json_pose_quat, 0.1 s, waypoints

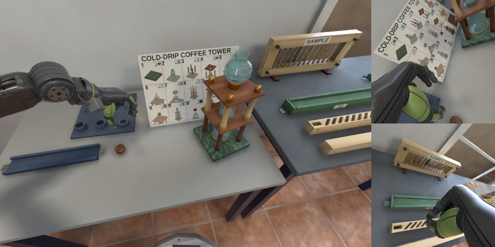R 521 -481 1094, -1 0 -100, 94 -35 -1, 0, tips 14 37 124, 18 48 125, 6 44 68, -10 42 60, -21 40 55. L 469 208 900, 1 -1 -100, -82 57 -1, 49, tips 15 -15 124, 24 -79 125, 6 -79 125, -10 -40 66, -22 -39 60. Base. Camera 100 1 1303, 66 2 -75, 2 -100 0
{"right": {"position": [0.521, -0.481, 1.094], "rotation": [0.003, -0.820, -0.572, 0.004], "gripper": 0.000, "thumb": [0.014, 0.037, 0.124], "index": [0.018, 0.048, 0.125], "middle": [0.006, 0.044, 0.068], "ring": [-0.010, 0.042, 0.060], "little": [-0.021, 0.040, 0.055]}, "left": {"position": [0.469, 0.208, 0.900], "rotation": [0.000, 0.464, -0.886, 0.007], "gripper": 0.049, "thumb": [0.015, -0.015, 0.124], "index": [0.024, -0.079, 0.125], "middle": [0.006, -0.079, 0.125], "ring": [-0.010, -0.040, 0.066], "little": [-0.022, -0.039, 0.060]}, "base": [0.000, 0.000, 0.000]}

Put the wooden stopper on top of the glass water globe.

{"right": {"position": [0.522, -0.481, 1.094], "thumb": [0.014, 0.040, 0.123], "index": [0.018, 0.050, 0.125]}, "left": {"position": [0.461, 0.259, 0.816], "rotation": [0.000, 0.468, -0.884, 0.006], "gripper": 0.050, "thumb": [0.015, -0.014, 0.124], "little": [-0.021, -0.039, 0.060]}, "base": [-0.001, 0.000, 0.000]}
